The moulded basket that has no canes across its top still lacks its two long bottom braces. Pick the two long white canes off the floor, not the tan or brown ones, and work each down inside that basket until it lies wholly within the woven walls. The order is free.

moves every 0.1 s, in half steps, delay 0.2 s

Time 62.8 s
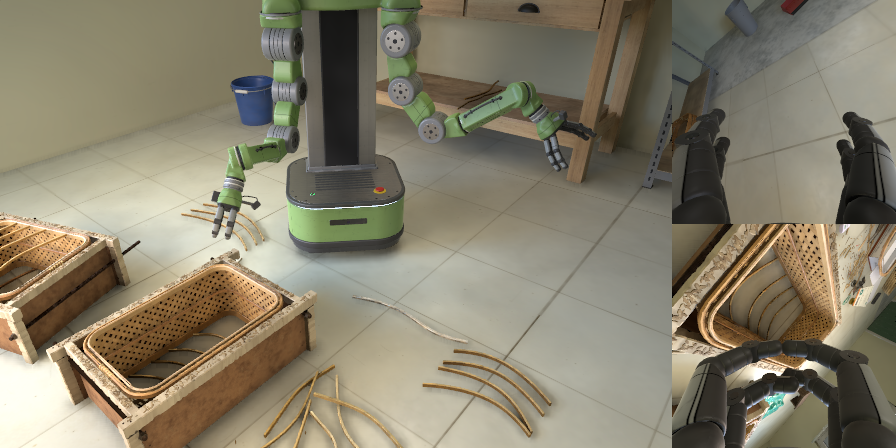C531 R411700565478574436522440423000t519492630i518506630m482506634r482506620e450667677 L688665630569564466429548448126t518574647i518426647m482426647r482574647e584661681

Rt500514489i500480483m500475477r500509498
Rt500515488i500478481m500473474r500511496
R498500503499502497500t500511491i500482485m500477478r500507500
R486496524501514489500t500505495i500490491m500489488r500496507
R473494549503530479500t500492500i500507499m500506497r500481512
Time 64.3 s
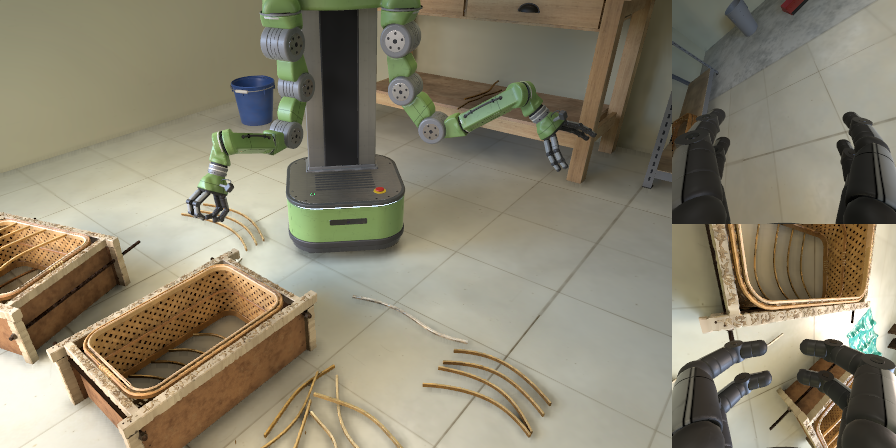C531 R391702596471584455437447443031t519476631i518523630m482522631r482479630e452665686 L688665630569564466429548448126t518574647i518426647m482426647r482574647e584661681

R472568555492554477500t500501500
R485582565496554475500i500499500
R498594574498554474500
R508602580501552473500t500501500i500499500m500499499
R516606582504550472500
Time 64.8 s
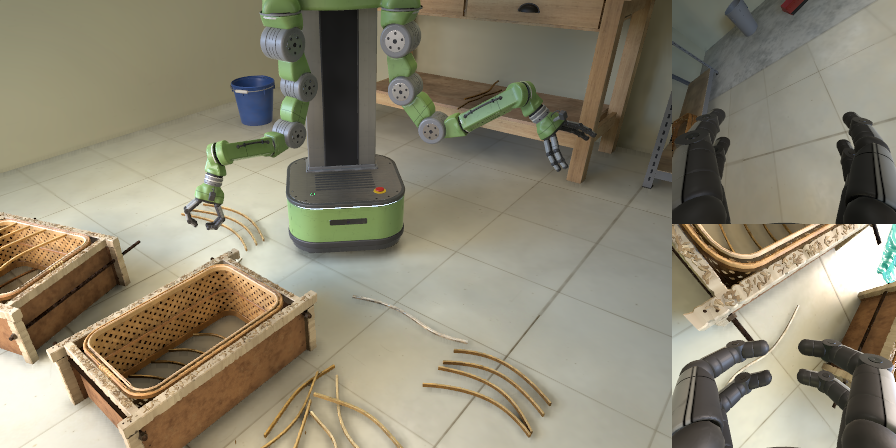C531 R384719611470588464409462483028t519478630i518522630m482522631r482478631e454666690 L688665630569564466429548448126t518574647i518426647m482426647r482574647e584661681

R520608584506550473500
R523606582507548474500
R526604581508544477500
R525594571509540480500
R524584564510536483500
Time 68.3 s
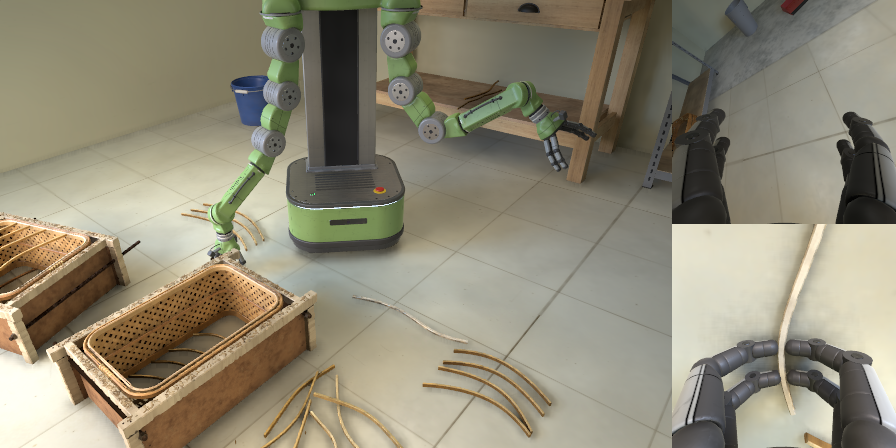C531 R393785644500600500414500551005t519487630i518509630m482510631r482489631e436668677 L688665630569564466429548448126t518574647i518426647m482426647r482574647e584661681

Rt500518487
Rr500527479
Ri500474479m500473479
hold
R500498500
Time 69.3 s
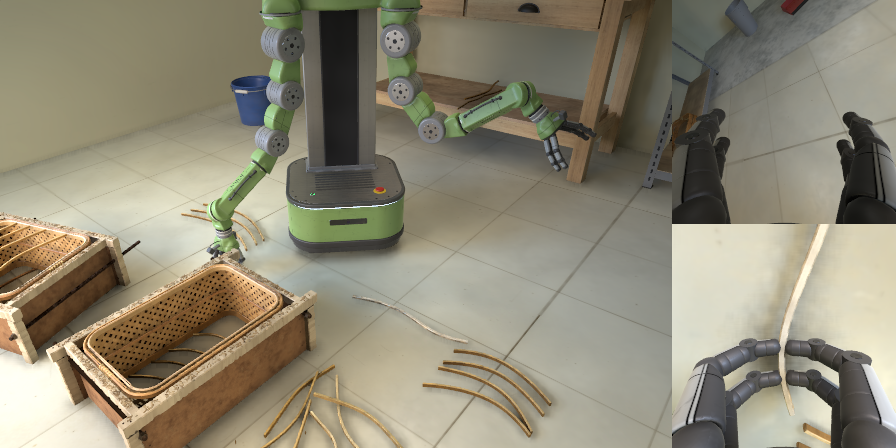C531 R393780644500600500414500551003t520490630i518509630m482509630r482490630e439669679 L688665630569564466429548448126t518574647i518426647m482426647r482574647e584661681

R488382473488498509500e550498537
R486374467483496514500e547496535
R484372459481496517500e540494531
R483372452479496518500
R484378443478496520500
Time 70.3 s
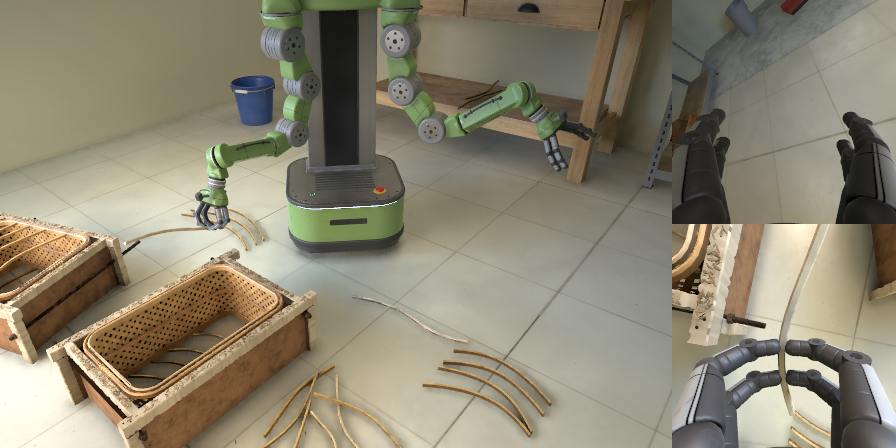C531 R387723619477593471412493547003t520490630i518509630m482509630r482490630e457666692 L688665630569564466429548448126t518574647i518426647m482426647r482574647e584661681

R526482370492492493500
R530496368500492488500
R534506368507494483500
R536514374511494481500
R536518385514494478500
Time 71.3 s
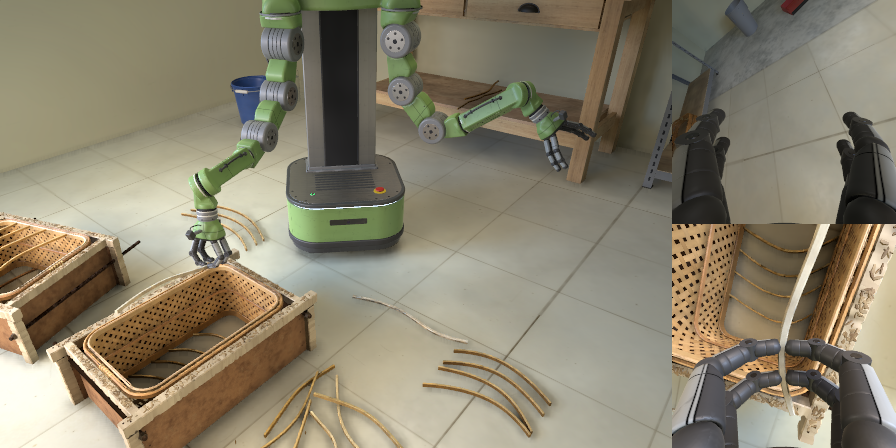C531 R403723559499597477408508539003t520490630i518509630m482509630r482490630e435652646 L688665630569564466429548448126t518574647i518426647m482426647r482574647e584661681

R506504485
R502500497
hold
hold
R499500502
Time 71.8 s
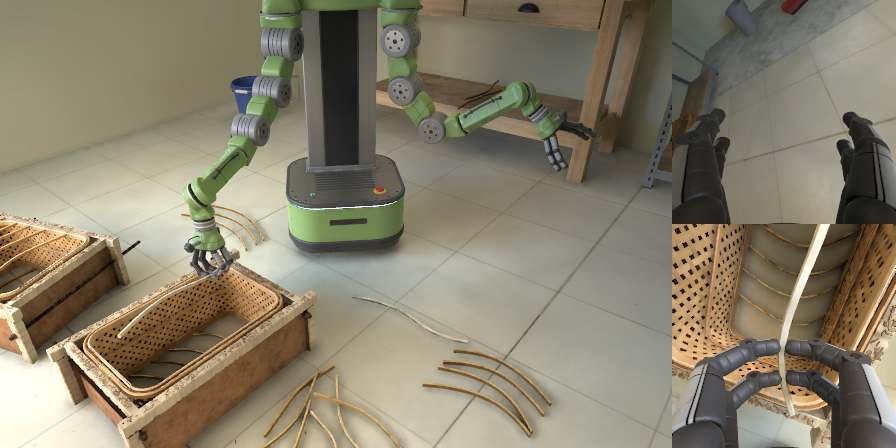C531 R405724553505598482408512538003t520490630i518509630m482509630r482490630e430641632 L688665630569564466429548448126t518574647i518426647m482426647r482574647e584661681

hold
Rt498517488i501474478m501474479r501527479
R497502501503496504500i501474478m501474479r501527479
R495510502505490512500t499517487i501474477m501474479r501527479
R494514503506486517500t501516488i501474478m501473478r501527479
R493516505508484518500
R495512504507486516500
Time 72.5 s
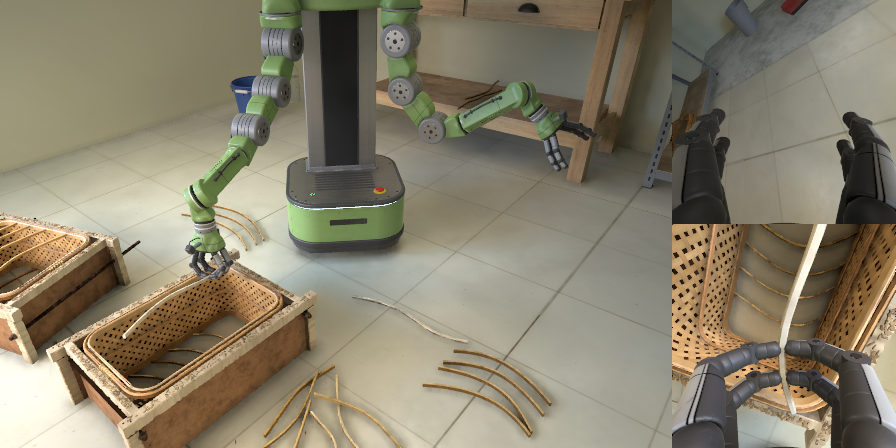C531 R404726553501599485406506534002t517490630i518508629m482509631r482490630e431641631 L688665630569564466429548448126t518574647i518426647m482426647r482574647e584661681

R497506501
hold
hold
hold
hold
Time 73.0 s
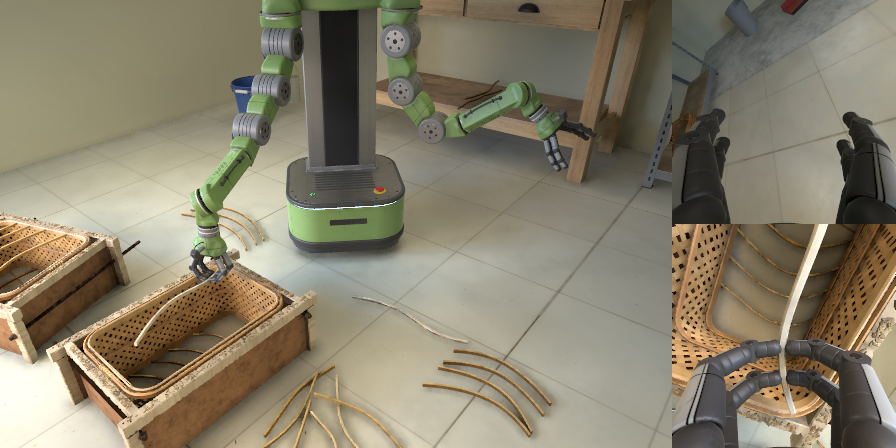C531 R403728553494599488404497527002t519491630i518508630m482509630r482490630e432639629 L688665630569564466429548448126t518574647i518426647m482426647r482574647e584661681

hold
R501504503e501510503 L500504500
R501514503e501522503 L500514500e500516500
R499528502e500534500 L499528502e500528500
R498538499e498540499 L499538502e500540500
R500548500e499546497 L499548502e500548500
R500556500e498544495 L500556500e497552501
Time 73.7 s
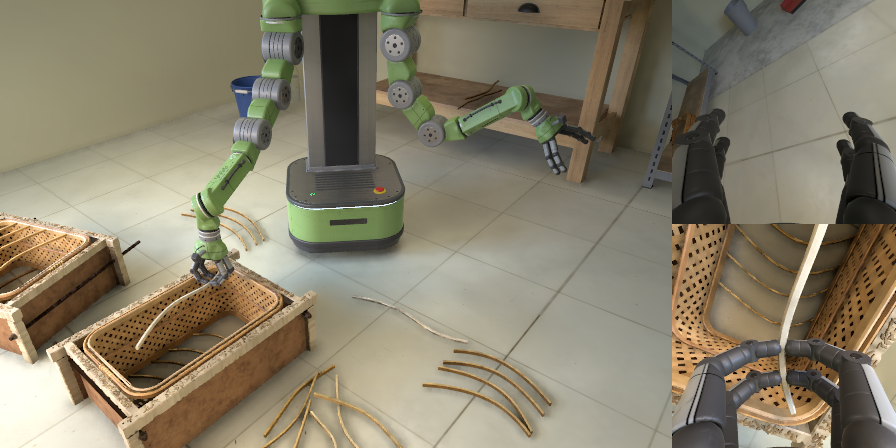C531 R403733554494599488404497527002t519491630i518508630m482509630r482490630e432643629 L688669630569564466429548448126t518574647i518426647m482426647r482574647e584664681

R500556500e498544495 L500558500e497552501
R500554500e499544497 L499554502e497550501
R500546500e500546500 L499546502e500548500
R502544501e500546500 L499546502e500546500
R502544501i501474478m501473477r501527479e500546500 L500544500e500546500
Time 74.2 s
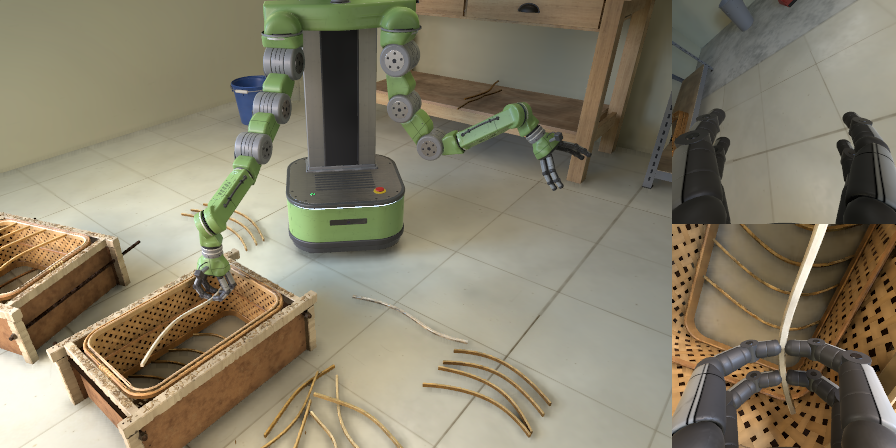C531 R403747553493599488404497527002t519491630i518508630m482509630r482490630e432655628 L688683630569564466429548448126t518574647i518426647m482426647r482574647e584677682

R500544500e500546500 L500544500e501546498
R499544502e500548500 L500544500e501546498
R499546502e500546500 L500546500e500546500
R500544500e500546500 L500544500e500546500
R500542500e500546500 L499542502e501546498
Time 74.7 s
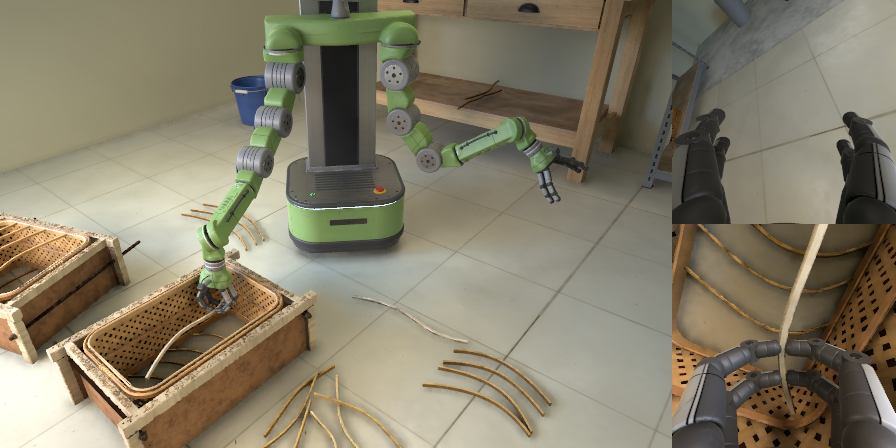C531 R403759554494599489404497527002t519491630i518508630m482509630r482490630e432667628 L688695630569564466429548448126t518574647i518426647m482426647r482574647e584689682

R500544500e500546500 L499544502e500546500
R502546501e500546500 L500544500e500546500
R500542500e500546500 L500544500e500546500
R500536500e503548504 L500538500e503544499
R500526500e503546506 L499526502e505538498
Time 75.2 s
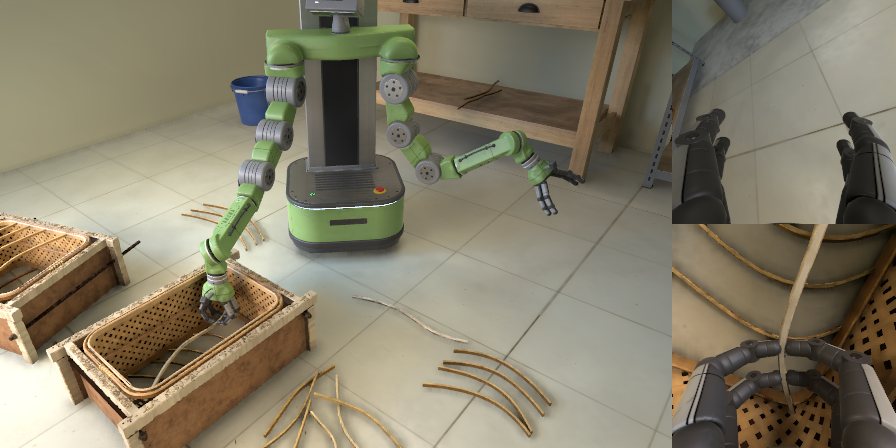C531 R403770554494599488404497527002t519491630i518508630m482509630r482490630e432679628 L688707630569564466429548448126t518574647i518426647m482426647r482574647e584701682

R500514500e502528505 L499512502e504524497
hold
hold
L500500500
hold
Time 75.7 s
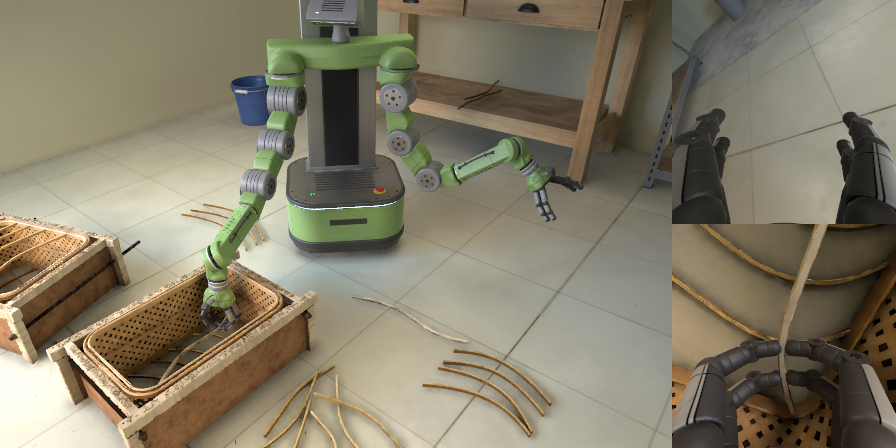C531 R403775553494599488404497527002t519491630i518508630m482509630r482490630e432688629 L688712630569564466429548448126t518574647i518426647m482426647r482574647e584709681

hold
R501510503
R502520501
R502522501
R500516500
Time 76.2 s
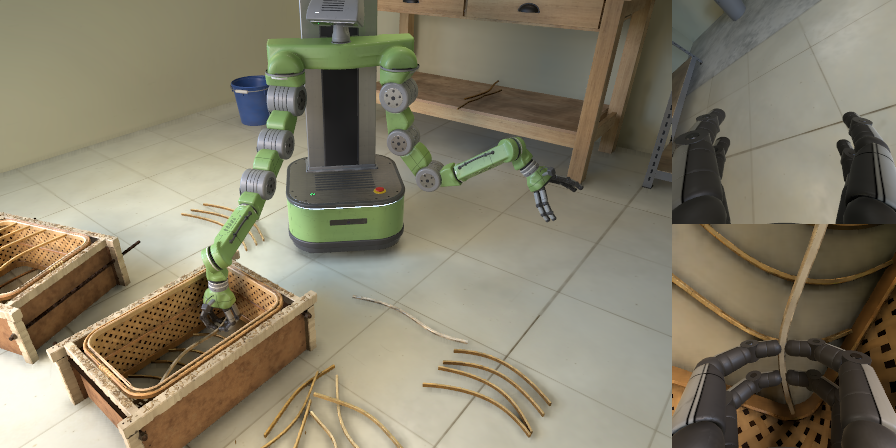C531 R403777554494599489404497527002t519491630i518508630m482509630r482490630e432687629 L688712630569564466429548448126t518574647i518426647m482426647r482574647e584708681

R501512503
R500506500t499512492i501479484m501478483r501522485
Rt500504497i500492495m500491495r500508496
Rt500499500i500500501m500500501r500500501
Rt500499500i500501500m500501500r500499500
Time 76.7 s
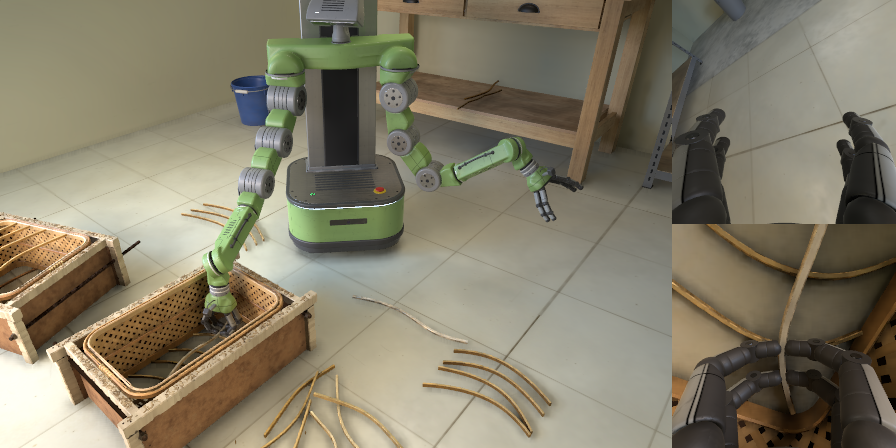C531 R403780554494599489404497527002t518490630i518508630m482509631r482490630e431685626 L688712630569564466429548448126t518574647i518426647m482426647r482574647e584708681

Rt500499500i500502500m500502500r500498500
Rt500498499i500502499m500502499r500498499
Rt500494499i500506499m500507499r500494499
Rt500492500i500509500m500510500r500492500
Rm500508500
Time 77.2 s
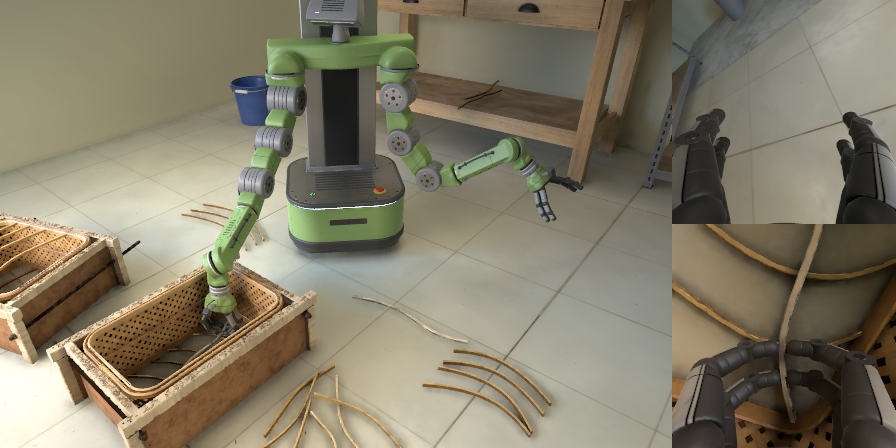C531 R403780554494599488404497527008t519487630i518511630m482511631r482487630e431684626 L688712630569564466429548448126t518574647i518426647m482426647r482574647e584708681

Ri500505501m500504500
hold
hold
hold
hold
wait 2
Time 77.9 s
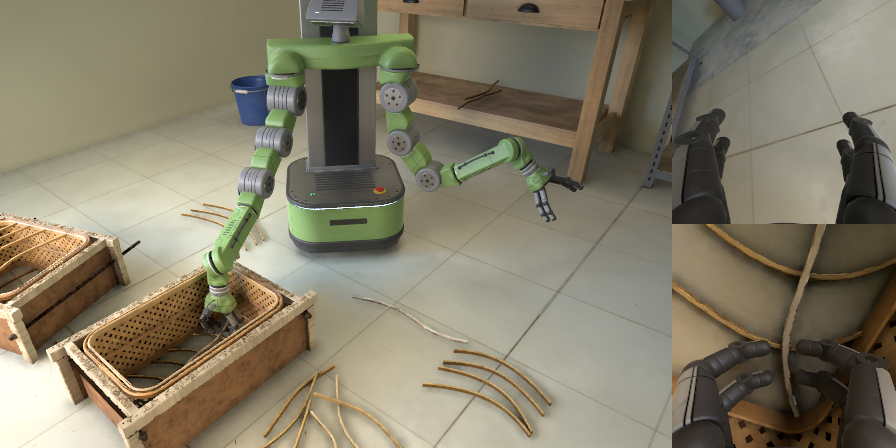C531 R403780554494599488404497527024t519480630i518520631m482520630r482480630e431684626 L688712630569564466429548448126t518574647i518426647m482426647r482574647e584708681

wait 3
R501492503e501500503 L500494500
R501480503e501486503 L500482500e500482500
R500464500e500466500 L500464500e500464500
R500450500e501458503 L500450500e503454499
R500446500e502458505 L499446502e503452499
R501452503e501456503 L499452502e500454500
R501464503e498450495 L499466502e497460501
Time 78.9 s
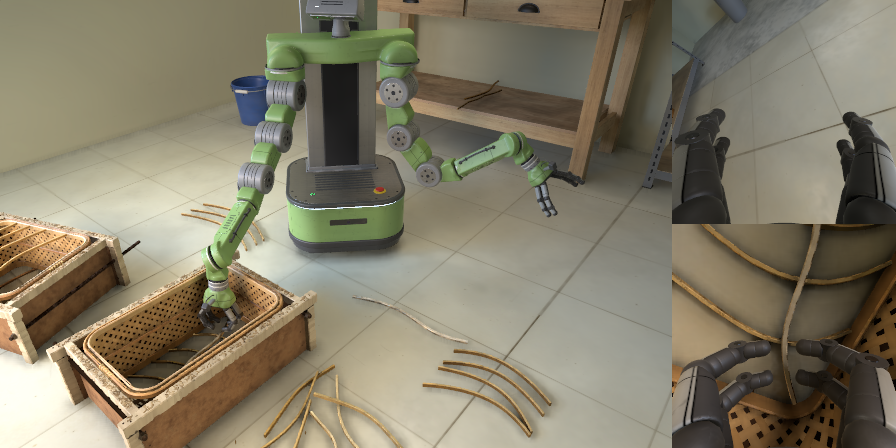C531 R403774553493599488404497527024t519480630i518520631m482520630r482480630e431680627 L688706630569564466429548448126t518574647i518426647m482426647r482574647e584702681

R501480503e497466494 L500482500e497476501
hold
hold
hold
hold
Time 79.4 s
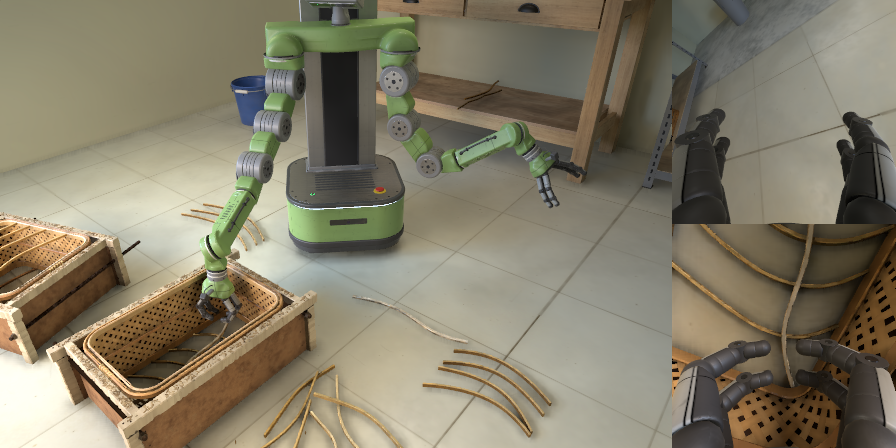C531 R403767554494599488404497527024t519480630i518520631m482520630r482480630e431671626 L688699630569564466429548448126t518574647i518426647m482426647r482574647e584695681

R499466497497500501500t500499500i500501500m500501500r500499500
R498432492495500502500
R498402492492500502500
R498386492489500503500
R497372494484500505500
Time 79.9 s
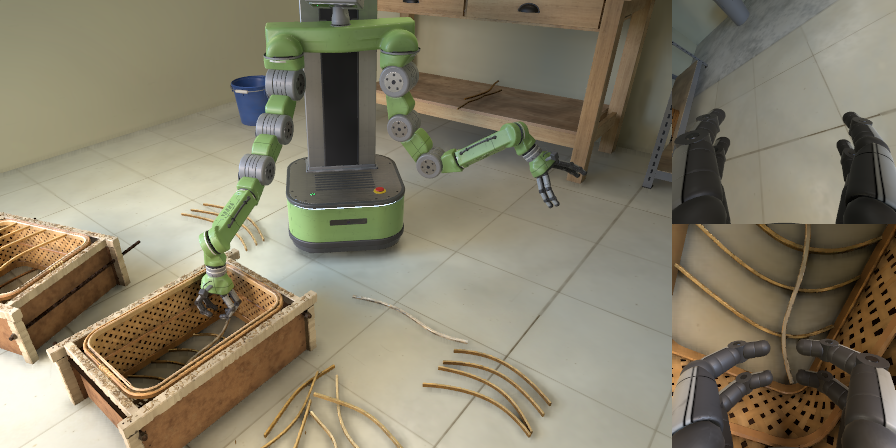C531 R403760553493599487404497527025t519479630i518520631m482520631r482479631e433675630 L688698630569564466429548448126t518574647i518426647m482426647r482574647e584695681

R501366494476498505500
R522372494468492508500
R548384488463486509500
R584414480458476509500
R610444474458468509500
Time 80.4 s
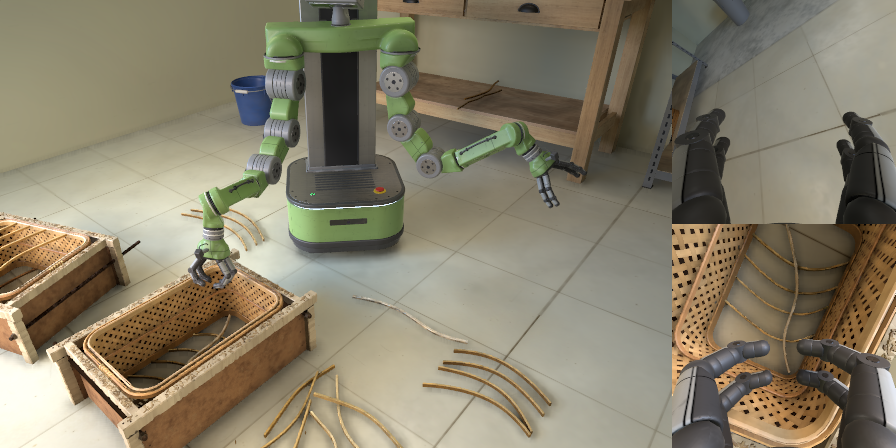C531 R404729551489594469403497526026t519479630i518521631m482521631r482479631e437680642 L688698630569564466429548448126t518574647i518426647m482426647r482574647e584695681

R627474473459464512500
R632488473463464514500
R633500478467466514500
R635504484471466511500
R636512491477466512500e532530534 Le500498500
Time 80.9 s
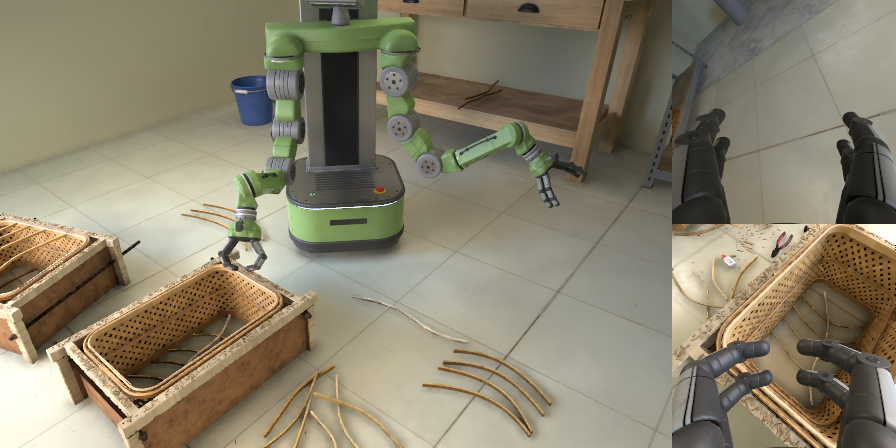C531 R432715544493577436400492501026t519479630i518521631m482521631r482479631e449689656 L688698630569564466429548448126t518574647i518426647m482426647r482574647e584695681

R634518497482466513500
R634522506487466511500
R632528514492466510500
R624536528501468510500
R615548544508468514500
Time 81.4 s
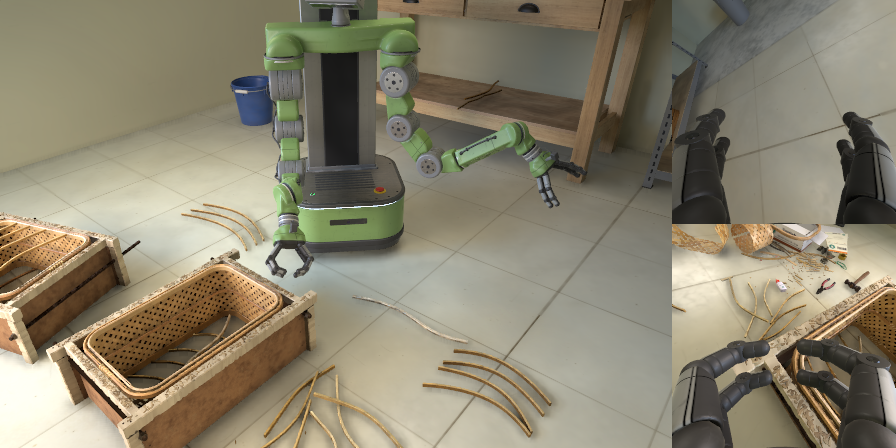C531 R466718541506564423405479475026t519479630i518521631m482521631r482479631e457695664 L688698630569564466429548448126t518574647i518426647m482426647r482574647e584694681

R605558558518468517500
R595564569523470520500
R585566577527472522500
R577568584530472521500
R570572587534472521500
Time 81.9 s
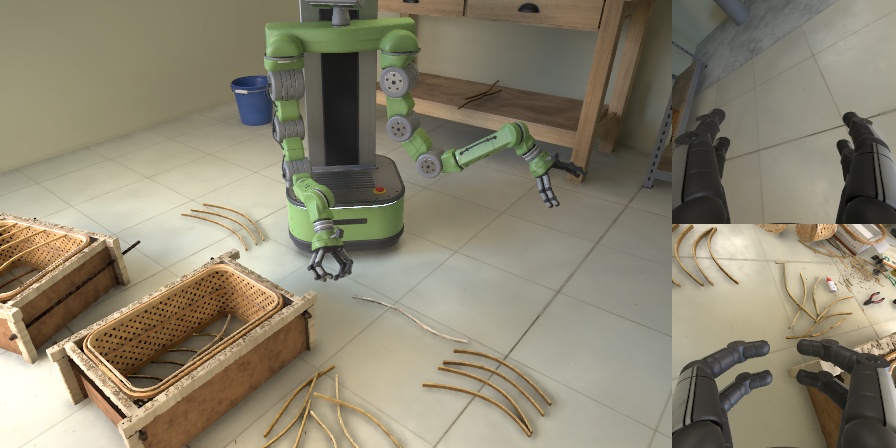C531 R496731553517572433420471448026t519479630i518521631m482521631r482479631e462696668 L688698630569564466429548448126t518574647i518426647m482426647r482574647e584694681

R563572588535472519500
R559570588536472518500
R554568585536474518500
R548562579532476516500
R541556571530478512500
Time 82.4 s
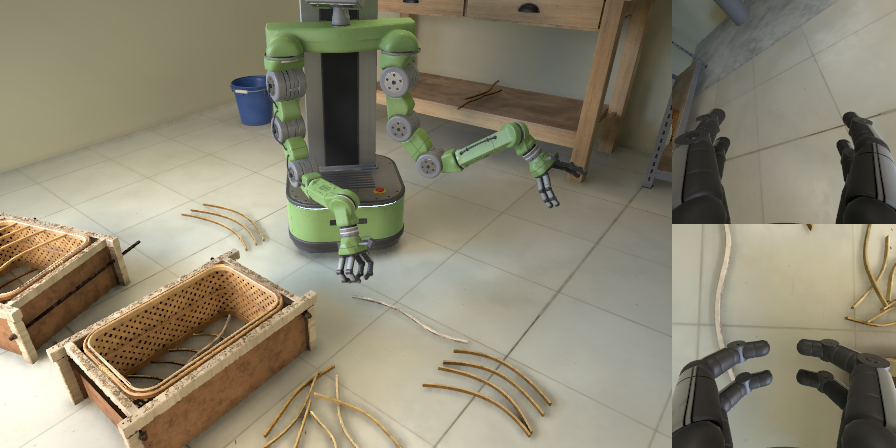C531 R514750576515590460441475423026t519479630i518521631m482521631r482479631e467696668 L688699630569564466429548448126t518574647i518426647m482426647r482574647e584694681

R533548560527482508500
R527538547521486507500
R516522529513490505500
R507510516508494502500
hold
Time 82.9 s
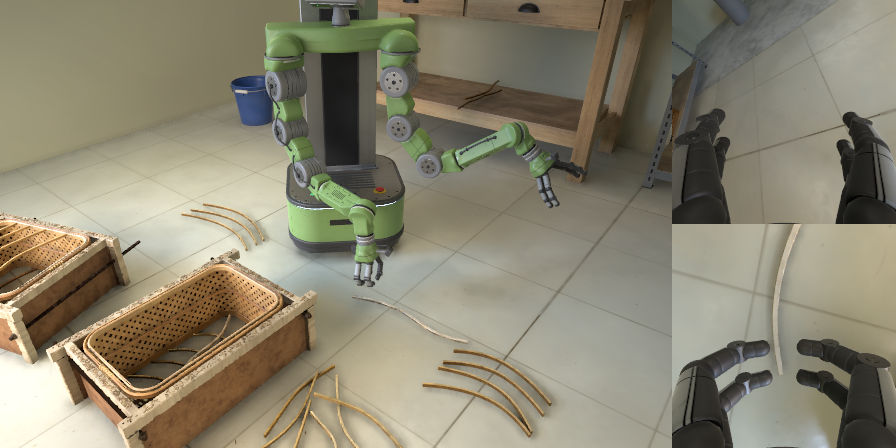C531 R523765593509599485457490410026t519479630i518521631m482521631r482479631e473694665 L688699630569564466429548448126t518574647i518426647m482426647r482574647e584694681

R499500502
hold
hold
hold
R500496500e499510502 L499504502
Re499518502 L499514502
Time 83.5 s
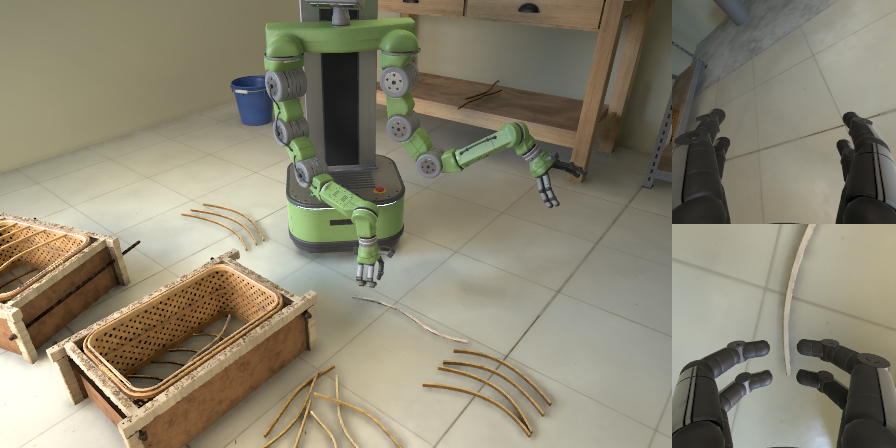C531 R524766596508599489460493409026t519479630i518521631m482521631r482479631e474693664 L688698630569564466429548448126t518574647i518426647m482426647r482574647e584694681

R500498500e499526502 L500522500e501526498
Re500526500 L500524500e501528498
R500500500 L500522500e500524500
L499516502e498516499
Le500506500
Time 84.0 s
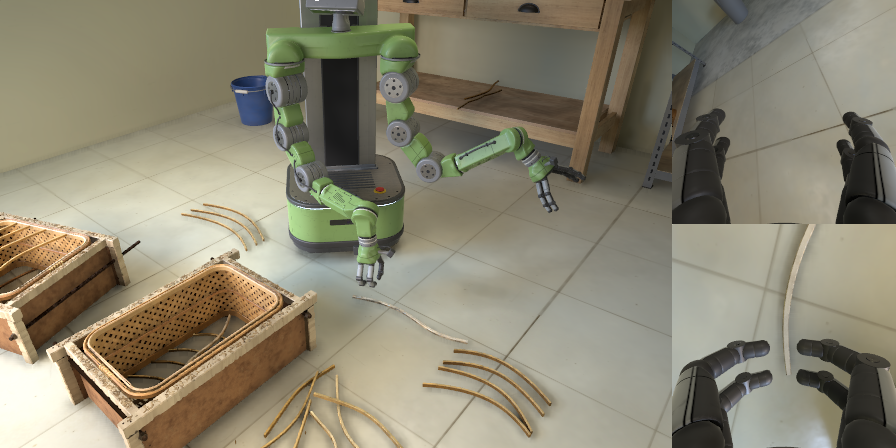C531 R524766595508599489460493409026t519479630i518521631m482521631r482479631e474698664 L688704630569564466429548448126t518574647i518426647m482426647r482574647e584699681

hold
hold
R504526493507500504500
R507550488513502510500 L500498500
R508562486513502510500
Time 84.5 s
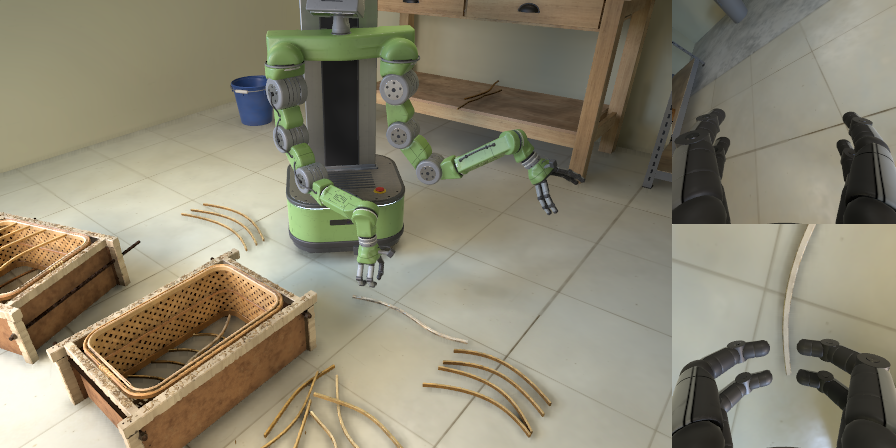C531 R524766595508599489460493409026t519479630i518521631m482521631r482479631e474700664 L688705630569564466429548448126t518574647i518426647m482426647r482574647e584701681

R508558490510500508500
R506552494506500506500
R503542495505500503500
R501532498
R501524498500500500500t500503501i500497500m500497500r500503500
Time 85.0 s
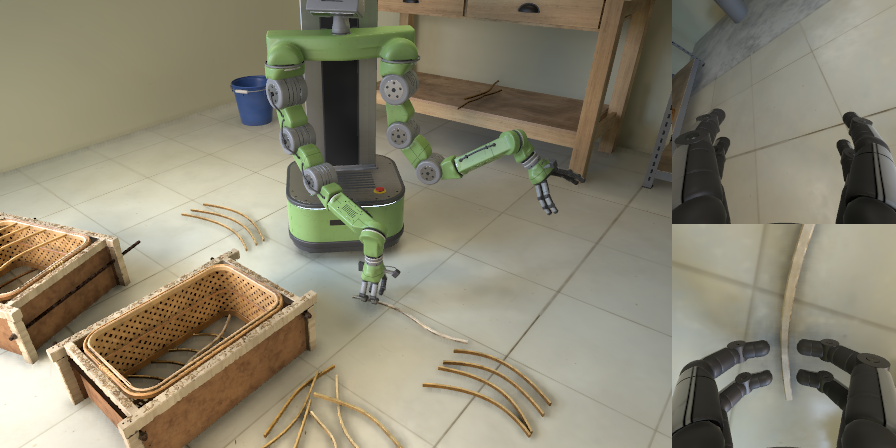C531 R526781593500600499459499409026t519479630i518521631m482521631r482479631e482695653 L688705630569564466429548448126t518574647i518426647m482426647r482574647e584701681

Rt500505501i500495500m500495500r500505500
Rt500505500i500495500m500495500r500505500
Rt500504500i500495500m500495500r500505500
Ri500495500m500495500r500505500
Rt500503500i500495500m500495500r500505500
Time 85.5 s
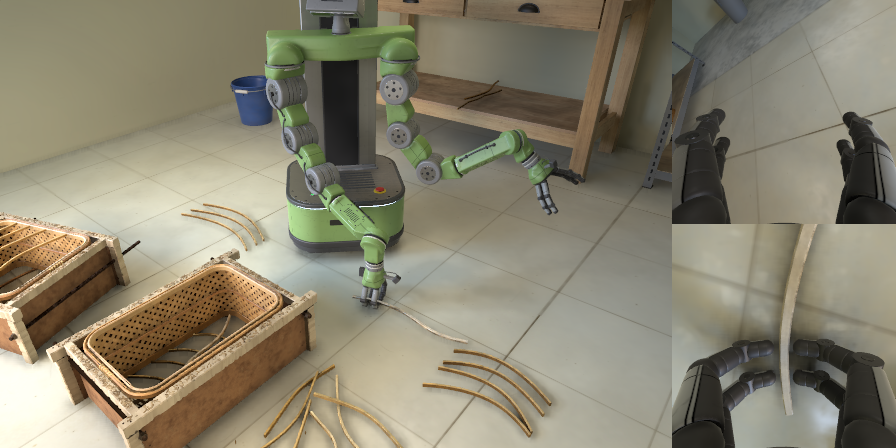C531 R526785593500600500460500409017t519484631i518516631m482516631r482484630e484694650 L688705630569564466429548448126t518574647i518426647m482426647r482574647e584701681

Rt500503500i500495500m500495500r500505500
Rt500504500i500495500m500495500r500505500
Rt500504500i500500499m500499500r500500499
Rt500502498i500495497m500495497r500506497
Rt500509493i500484489m500484489r500517489
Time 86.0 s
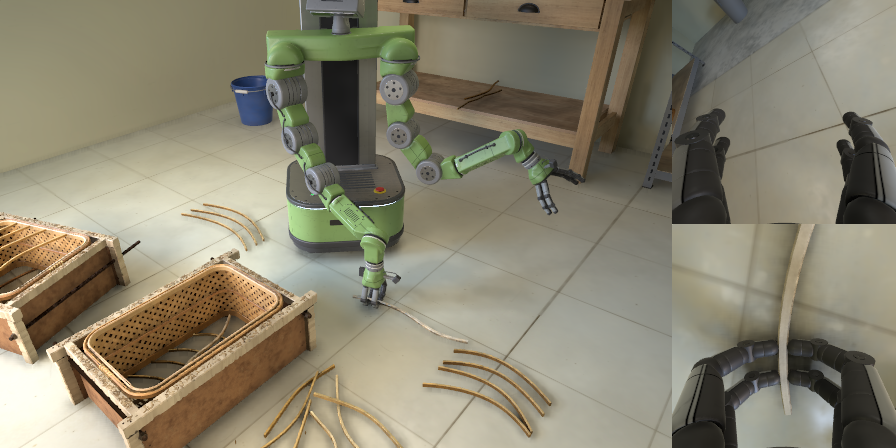C531 R526785593500600500459500409007t519488631i518511631m482511631r482488631e484694650 L688705630569564466429548448126t518574647i518426647m482426647r482574647e584701681

Rt500515488i500474481m500475481r500525481
R498500499t500517488i500473479m500473479r500527479
hold
hold
hold
R500480500
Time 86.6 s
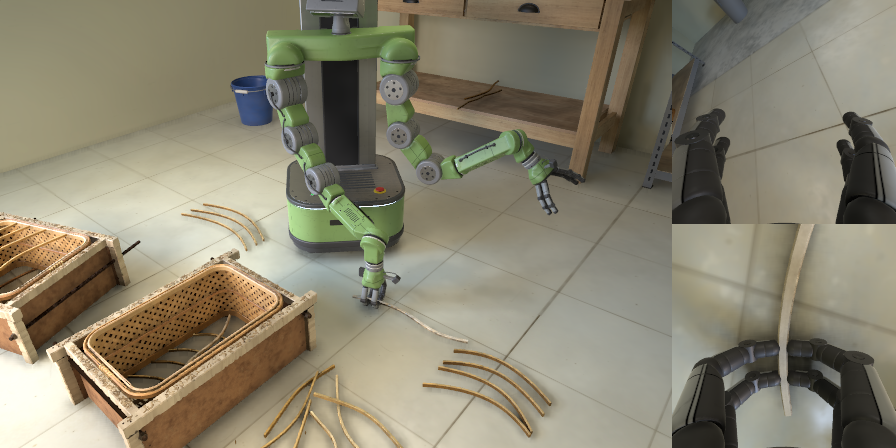C531 R526786593500600500460500409005t519489630i518510630m482510630r482489630e484694650 L688705630569564466429548448126t518574647i518426647m482426647r482574647e584701681

R500456500500502500500
R501426498498508499500
R500406500498514499500
R499384497499522497500
R497368496499532497500e490486510
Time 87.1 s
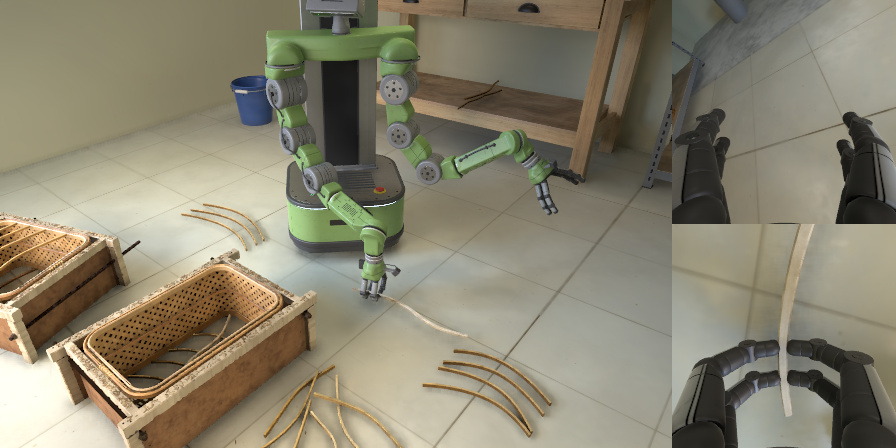C531 R526775592501600499456499410005t519489630i518510630m482510630r482489630e482694653 L688705630569564466429548448126t518574647i518426647m482426647r482574647e584701681

R497356494497544496500
R495356493496550495500
R487360486492554493500
R474370476489556491500
R459386466483556490500
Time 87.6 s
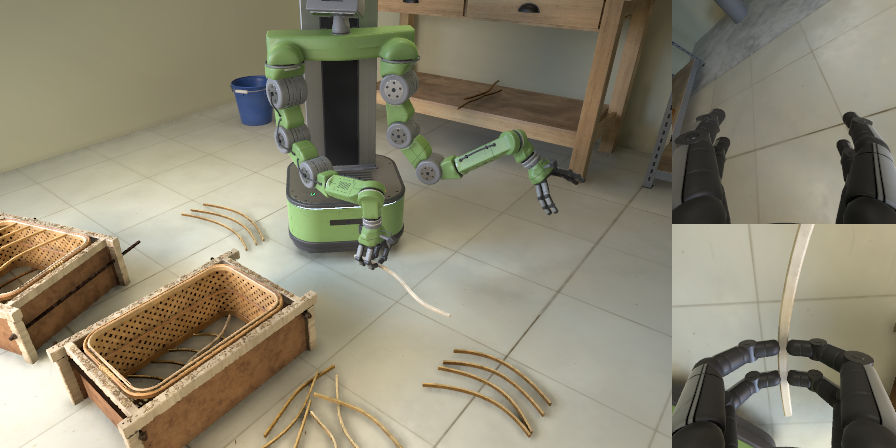C531 R525742591504600495429499430005t519489630i518510630m482510630r482489630e479690656 L688705630569564466429548448126t518574647i518426647m482426647r482574647e584701681

R445402455477554487500
R433420447471550486500e471506511 Le500498500
R424434439466548483500
R415448434462544481500
R408456431462540479500
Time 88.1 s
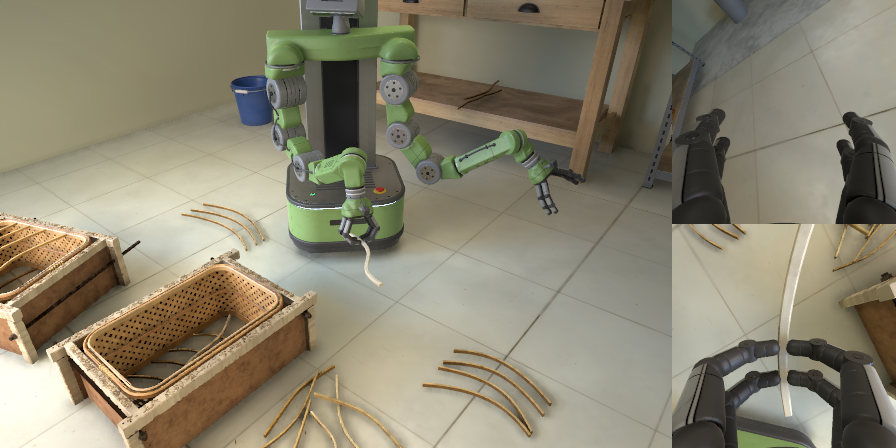C531 R512716580508596473405499470005t519489630i518510630m482510630r482489630e473685658 L688705630569564466429548448126t518574647i518426647m482426647r482574647e584701681

R397468429464538478500
R386478430469538474500
R374490434479538472500
R368498440488536473500
R364508447497532473500
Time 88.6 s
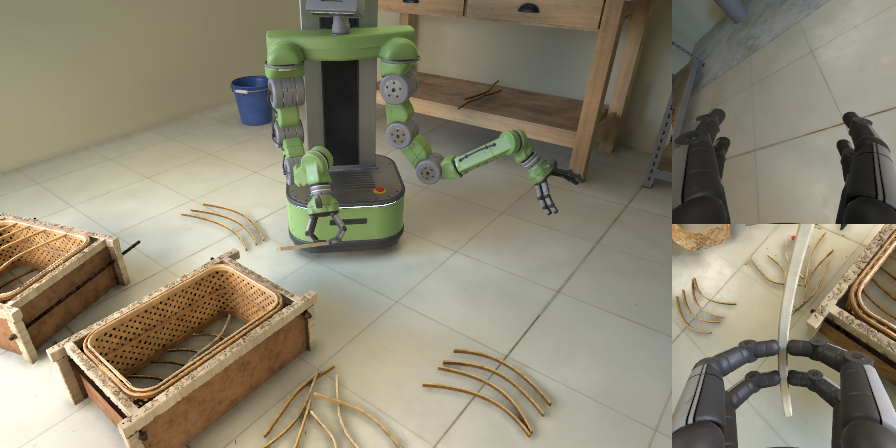C531 R487707561511581443401516504005t519489630i518510630m482510630r482489630e463691662 L688705630569564466429548448126t518574647i518426647m482426647r482574647e584701681

R363514454506532473500e457496467
R360520459515532474500e454486456
R362524464518530476500e452476446
R364524468522528478500e445468442
R370530474526526482500
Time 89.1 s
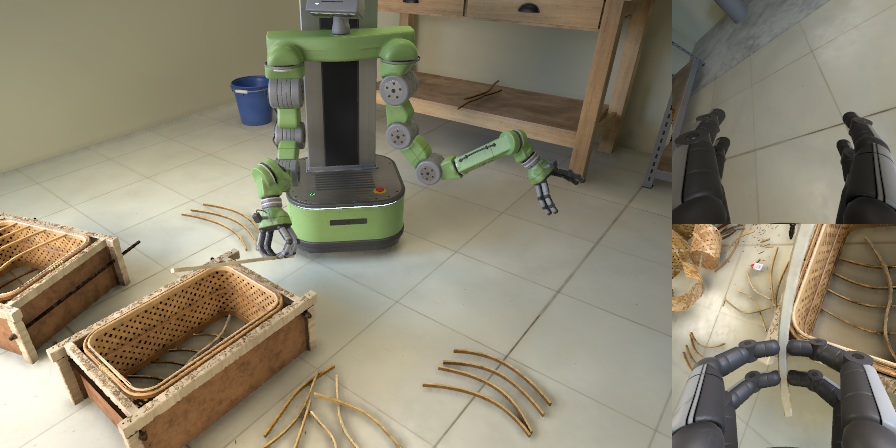C531 R452710549514581443413537532005t519489630i518510630m482510630r482489630e452691656 L688705630569564466429548448126t518574647i518426647m482426647r482574647e584701681

R379528479527526485500
R393526482525522489500
R414522486521518491500
R431518492517514494500
R457510495511510497500
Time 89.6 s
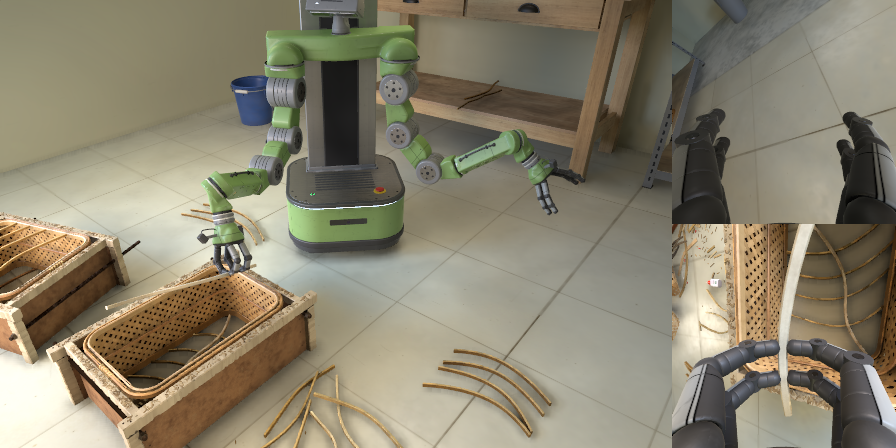C531 R421718543516590459429540558005t519489630i518510630m482510630r482489630e438680641 L688705630569564466429548448126t518574647i518426647m482426647r482574647e584701681

R479504497507506499500
hold
hold
R500500500
hold
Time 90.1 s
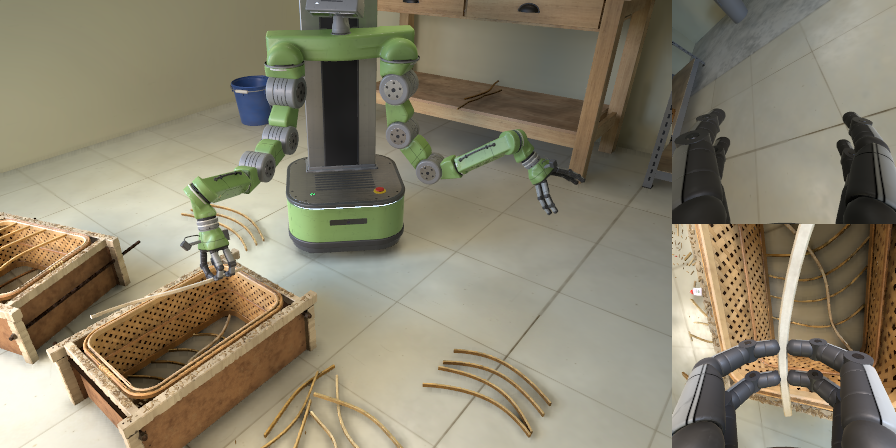C531 R413720542516592465434536566005t519489630i518510630m482510630r482489630e432674634 L688705630569564466429548448126t518574647i518426647m482426647r482574647e584701681

hold
R499508502e500516500 L500508500e501514498
R499522502e500532500 L500524500e501528498
R501536503e500540500 L499536502e500538500
R501530498e500534500 L499530502e500534500
R500520500 L499520502e500522500
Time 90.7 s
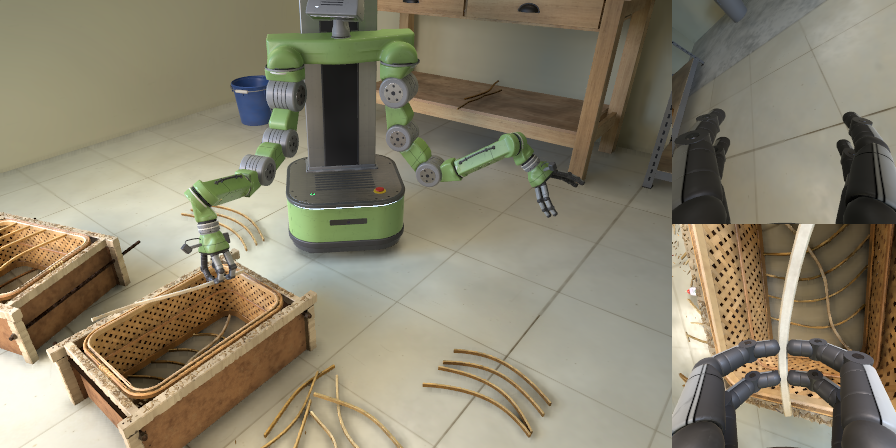C531 R413724542516592465434536566005t519489630i518510630m482510630r482489630e432677634 L688709630569564466429548448126t518574647i518426647m482426647r482574647e584703681

R500506500 L500506500e500508500
Le500500500
hold
hold
R500502500
R499520502
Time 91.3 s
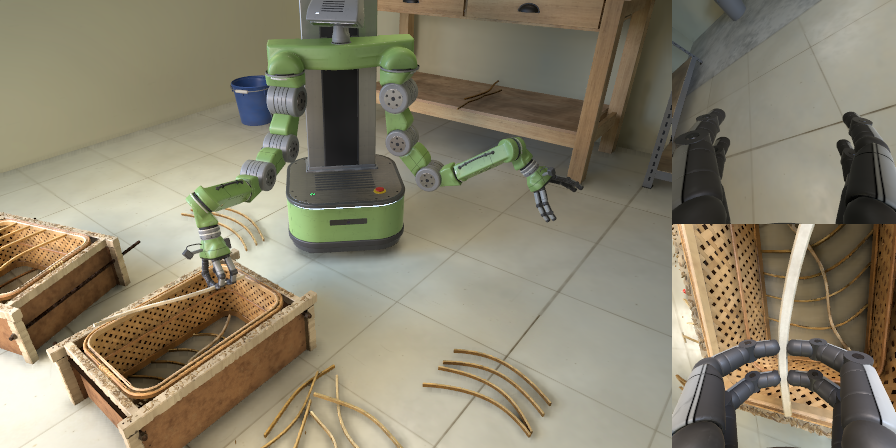C531 R413727542516592465434536566005t519489630i518510630m482510630r482489630e432682634 L688712630569564466429548448126t518574647i518426647m482426647r482574647e584708681

R499544502
R501570503
R501586503
R501598503
R499604502
